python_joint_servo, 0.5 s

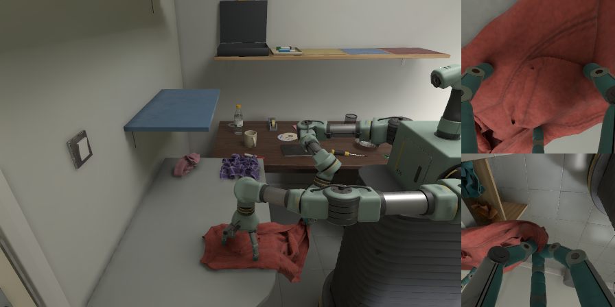R joints 80 26 -95 127 -147 88 108, 417 -1 800, 26 31 -92, -86 50 -8, 0, tips 0 -9 147, 2 8 145, -6 4 148. L joints 88 7 -101 37 -112 96 1, 668 117 798, 2 0 -100, 100 0 2, 131, tips 0 74 147, 64 -37 147, -63 -37 147. Torso joints 269. Base. Camera 669 808 1543, 6 -88 -48, -100 -5 -2
right.servo_j([1.405, 0.456, -1.656, 2.212, -2.570, 1.529, 1.878])
right.gripper.move(0.000)
right.move_thumb(0.000, -0.009, 0.147)
right.move_index(0.002, 0.008, 0.145)
right.move_middle(-0.006, 0.004, 0.148)
left.servo_j([1.535, 0.116, -1.767, 0.649, -1.953, 1.681, 0.019])
left.gripper.move(0.131)
left.move_thumb(0.000, 0.074, 0.147)
left.move_index(0.064, -0.037, 0.147)
left.move_middle(-0.063, -0.037, 0.147)
torso.move(0.269)
base.move(0.000, 0.000, 0.000)

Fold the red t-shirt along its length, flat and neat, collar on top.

right.servo_j([1.212, 0.454, -1.704, 2.090, -2.793, 1.307, 1.841])
right.gripper.move(0.031)
right.move_thumb(0.000, 0.017, 0.130)
right.move_index(-0.021, -0.012, 0.123)
right.move_middle(0.025, -0.014, 0.119)
left.servo_j([1.533, 0.115, -1.768, 0.650, -1.955, 1.678, 0.023])
left.gripper.move(0.129)
left.move_thumb(0.000, 0.073, 0.147)
left.move_index(0.063, -0.037, 0.147)
left.move_middle(-0.063, -0.036, 0.147)
